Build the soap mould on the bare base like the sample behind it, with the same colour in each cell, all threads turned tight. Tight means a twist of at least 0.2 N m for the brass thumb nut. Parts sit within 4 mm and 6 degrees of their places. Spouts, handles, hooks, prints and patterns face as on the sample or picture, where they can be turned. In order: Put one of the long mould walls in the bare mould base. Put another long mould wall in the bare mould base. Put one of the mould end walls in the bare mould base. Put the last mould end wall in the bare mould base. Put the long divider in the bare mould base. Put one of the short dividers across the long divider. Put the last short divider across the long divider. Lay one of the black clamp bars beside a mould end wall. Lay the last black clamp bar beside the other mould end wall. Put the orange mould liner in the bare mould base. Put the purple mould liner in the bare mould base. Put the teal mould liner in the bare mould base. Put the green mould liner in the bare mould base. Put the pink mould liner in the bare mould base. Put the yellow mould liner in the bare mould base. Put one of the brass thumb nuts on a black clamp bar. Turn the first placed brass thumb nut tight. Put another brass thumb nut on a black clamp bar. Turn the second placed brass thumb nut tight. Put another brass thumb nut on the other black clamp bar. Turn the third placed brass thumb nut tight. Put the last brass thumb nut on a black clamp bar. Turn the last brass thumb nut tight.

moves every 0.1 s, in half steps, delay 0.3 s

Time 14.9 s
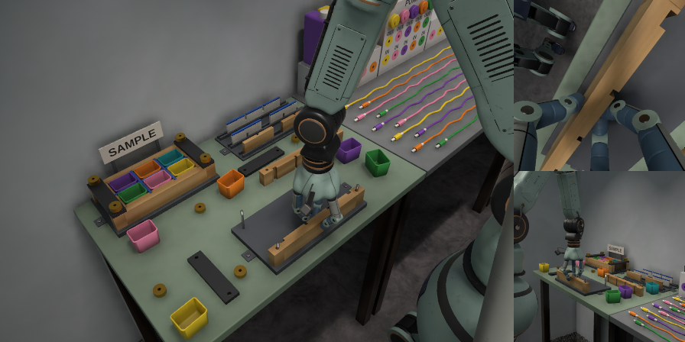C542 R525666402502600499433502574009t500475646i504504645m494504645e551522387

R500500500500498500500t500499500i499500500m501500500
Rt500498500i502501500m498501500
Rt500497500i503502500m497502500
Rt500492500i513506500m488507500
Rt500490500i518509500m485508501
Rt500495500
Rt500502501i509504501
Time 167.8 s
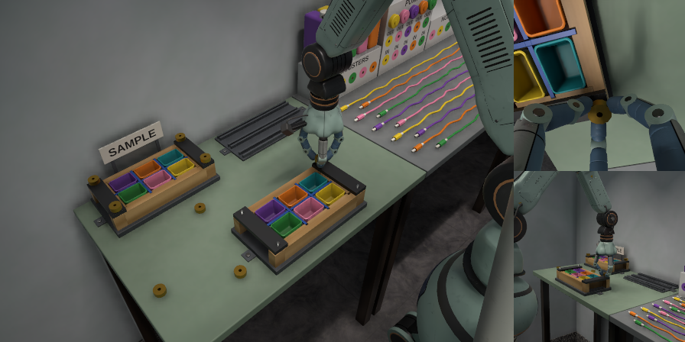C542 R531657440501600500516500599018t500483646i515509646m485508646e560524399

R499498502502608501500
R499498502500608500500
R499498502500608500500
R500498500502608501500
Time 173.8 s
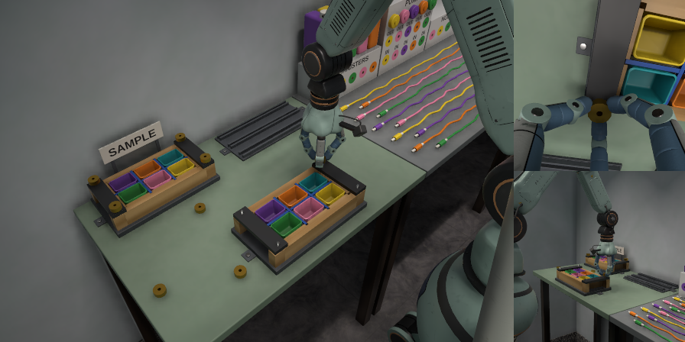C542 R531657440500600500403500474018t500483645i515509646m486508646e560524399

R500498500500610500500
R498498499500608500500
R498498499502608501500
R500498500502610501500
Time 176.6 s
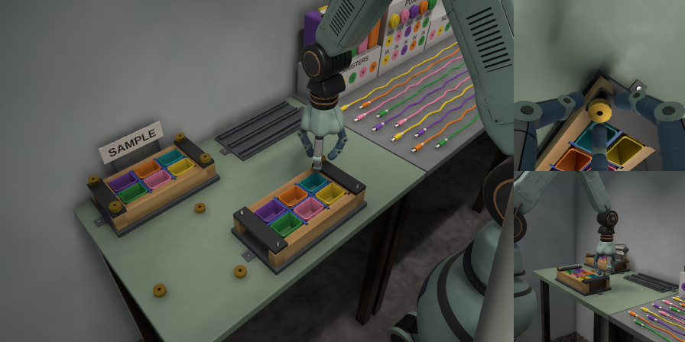C542 R531657440501600500573499431040t500472646i524514646m476514647e560524399

R500500500500400500500
R500500500500392500500
R500500500500390500500
R500500500500390500500
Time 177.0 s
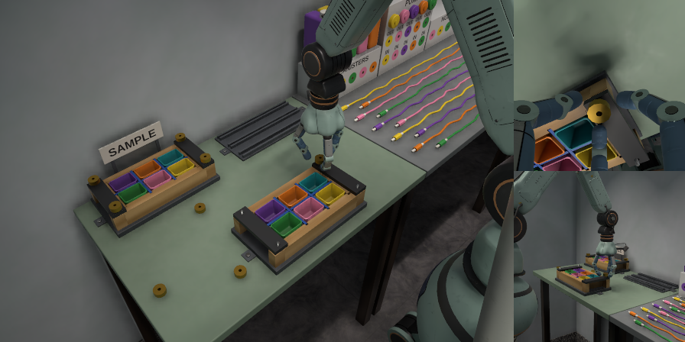C542 R531657440501600500597499476043t500470646i525515646m475515647e560524399

R500500500500388500500
R500500500500392500500
R500500500498392499500
R500500500498390499500
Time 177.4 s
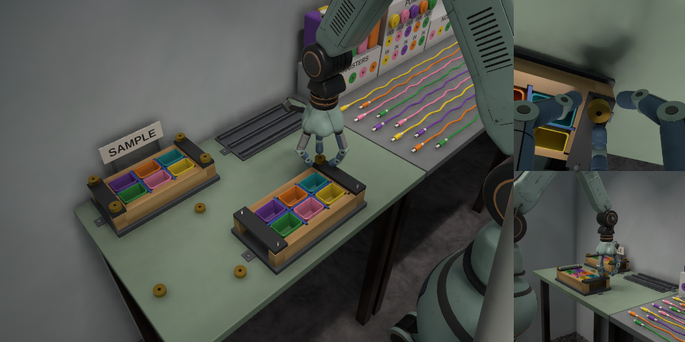C542 R531657440501600500583499556043t500470646i525515646m475515647e560524399

R500500500500390500500
R500500500500390500500
R500500500498390499500
R500500500498390499500
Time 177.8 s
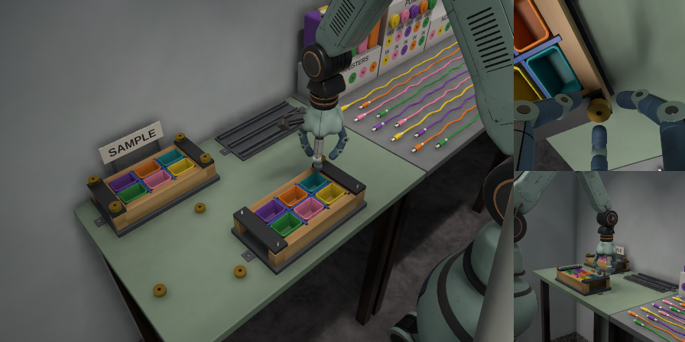C542 R531657440501600500514500599043t500470646i525515646m475515647e560524399

R500500500500390500500
R500500500500390500500
R500500500500388500500
R500500500498390499500
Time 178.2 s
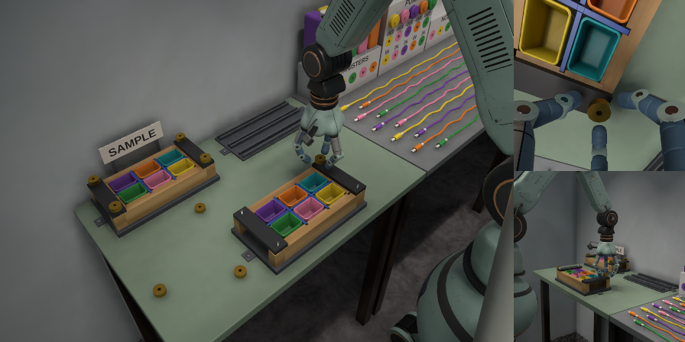C542 R531657440501600500437500577043t500470646i525515646m475515647e560524399

R500500500498390499500
R500500500500392500500
R500500500500390500500
R500500500500388500500t500504500i497498500m504498500
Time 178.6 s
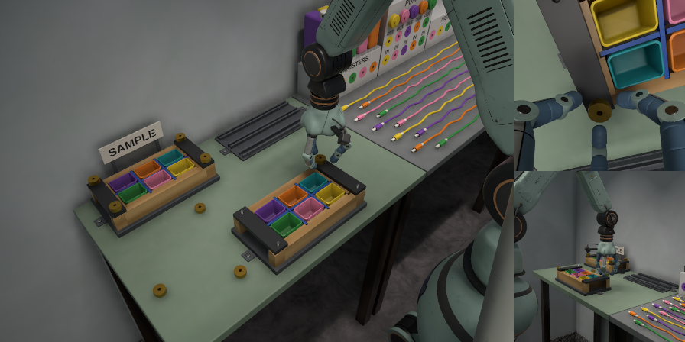C542 R531657440501600500400501504043t500470646i525515646m475515647e560524399

R500500500500390500500
R500500500500390500500t500505500i497498500m504497500
R500500500500392500500t500505500i496498500m504497500
R500500500500394500500t500504500i496498500m504497500
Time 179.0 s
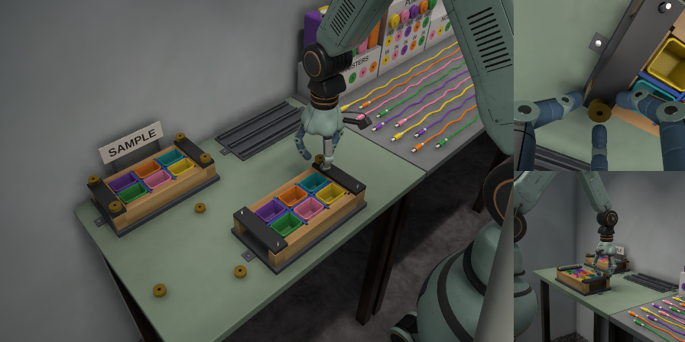C542 R531657440500600500431500428039t500472646i524514646m476514647e560524399

R500500500500400500500t500505500i496498500m505498500
R500500500500418500500t500504500i496498500m505498500
R500500500500450500500t500505500i496498500m505498500
Rt500505500i496497500m501500499
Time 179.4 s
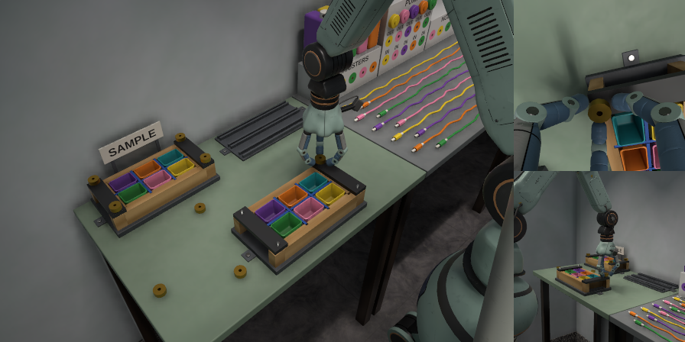C542 R531657440500600500505500400028t500478646i520512646m481511647e560524399

R500500500500506500500t500499500i499499500m500500499
R501500498500518500500t500510495i488492493m515491492
R501502498500536500500t500520489i476486484m527485483
R500500500500556500500t500523487i474485482m529484481
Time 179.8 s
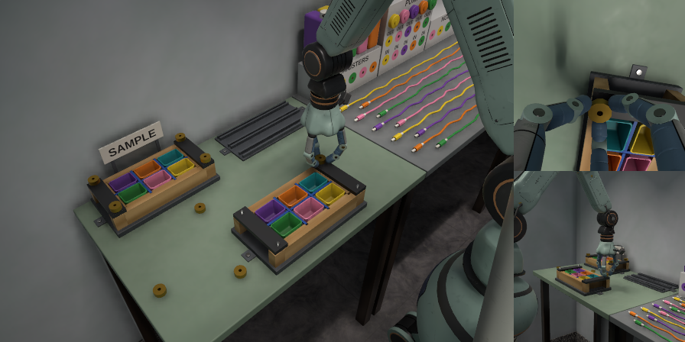C542 R531657440500600500534500406022t500482647i517510647m483510647e560524399

R500500500500580500500i475487483m527484482
R500500500500598500500i474487483
R500498500500604500500t500524486i471485479m529482478
R500498500500608500500t500527484i468483476m532480475
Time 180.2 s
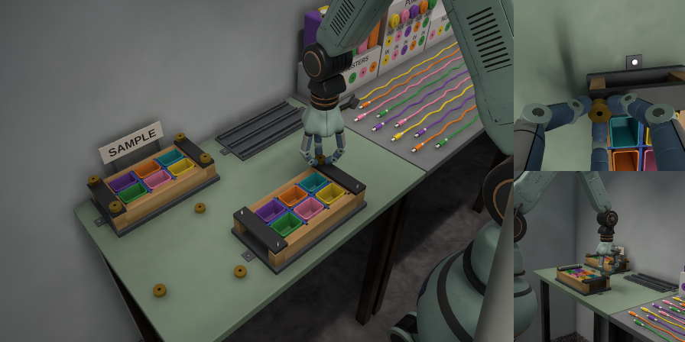C542 R531657440500600500500500400019t500483646i516508646m485509646e560524399

R500498500500606500500t500529481i465482472m535478470
R500498500500608500500
R500498500500608500500
R500498500500608500500m535479471
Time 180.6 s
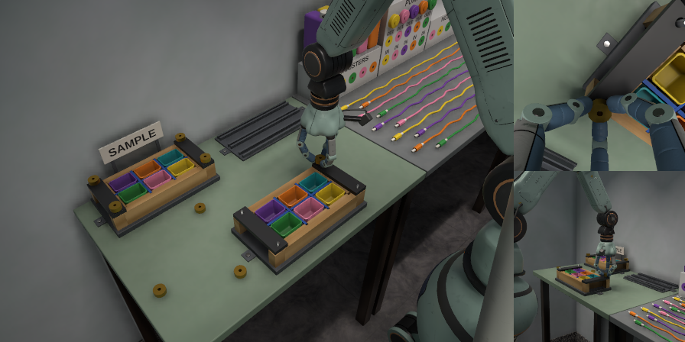C542 R531657440500600500428500430018t500483646i516509645m485509646e560524399

R500498500500606500500
R500498500500606500500
R500498500500608500500
R500498500500610500500
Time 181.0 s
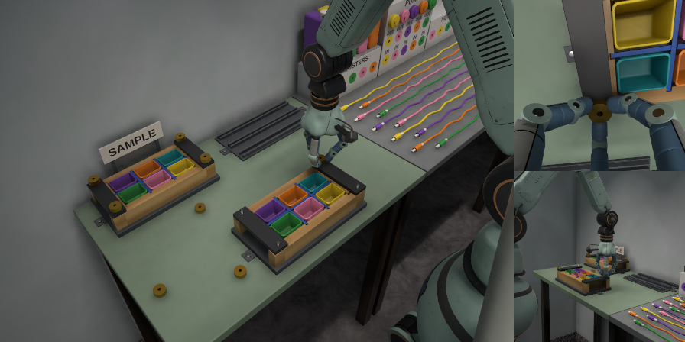C542 R531657440500600500400500505018t500484645i515509645m485509646e560524399

R499498502500608500500
R499498502500608500500
R499498502502610501500
R499498502502608501500
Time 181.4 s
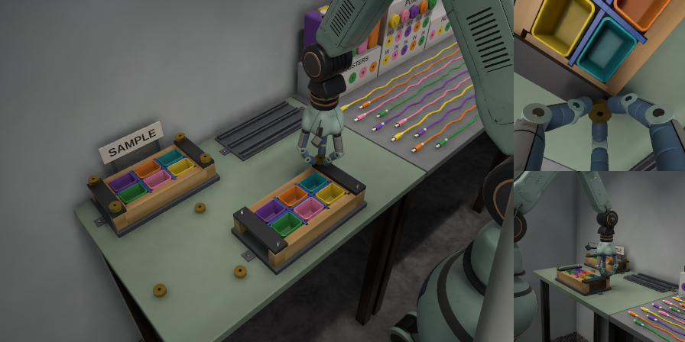C542 R531657440501600500435501576018t500484645i515509645m485509646e560524399

R499498502500606500500
R500498503500608500500
R502498501502608501500
R502498501502608501500
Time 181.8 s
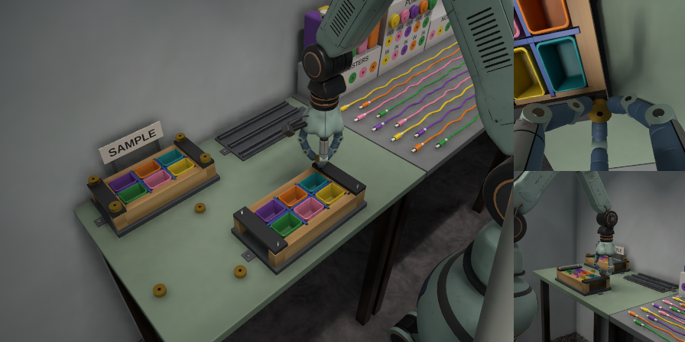C542 R531657440500600500512500599018t500483646i515509645m485509646e560524399

R502498501500606500500
R502498501500608500500
R502498501500608500500
R502498501500608500500
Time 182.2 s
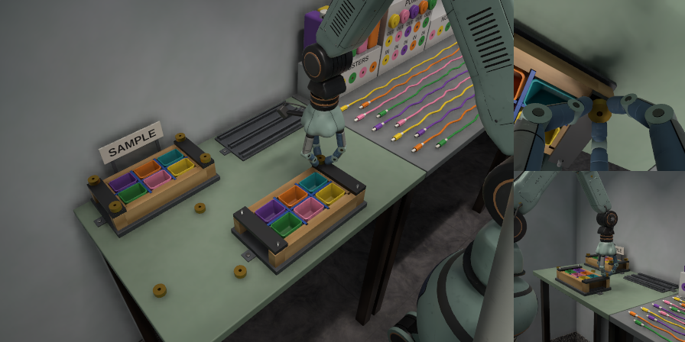C542 R531658440500600500581500559018t500483646i515509645m485509646e560524399

R502498501500610500500
R502498501500604500500t500524486i471485479m529481478
R502498501500584500500t500509496i488493494m512492494
R501498498501558498500t500499500i501500500m500501500
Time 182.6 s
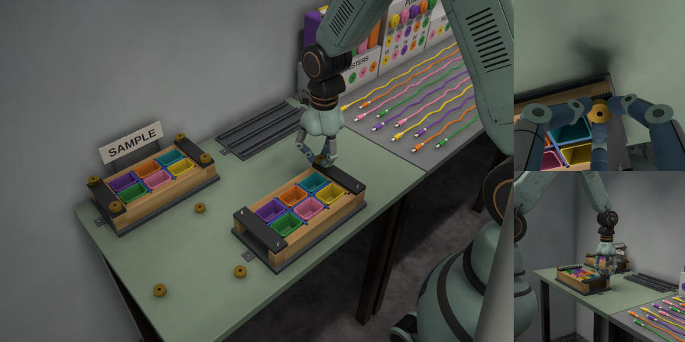C542 R531658440500600499598499481018t500483645i515509645m485509646e560524399

R501498498501530498500t500497500i503501500m498502500
R500498500500510500500t500496500i504502500m497502500
Rt500494500i506504500m494503500
Rt500494500
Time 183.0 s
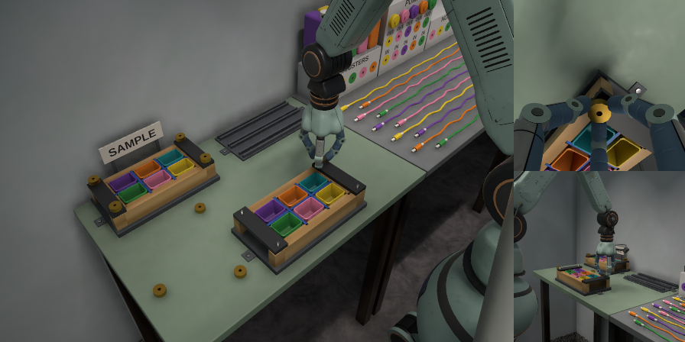C542 R531657440501600500573499432022t500481646i517509646m483509647e560524399

Ri503502501
R500500500500494500500t500495501i504502501m496503500
R501500498500480500500
R501500498500458500500t500497500
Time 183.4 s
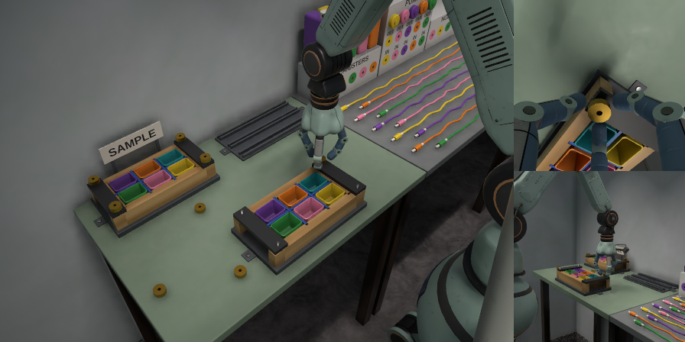C542 R531657440501600500572499431035t500475646i522513646m478512647e560524399

R500500500500428500500
R500500500500408500500
R500500500500402500500
R500500500500396500500
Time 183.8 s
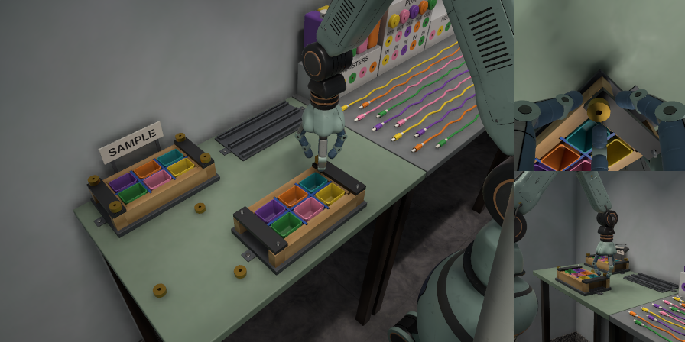C542 R531657440501600500587499450042t500470647i525514647m475515647e560524399

R500500500500396500500
R500500500500396500500
R500500500500398500500
R500500500500398500500
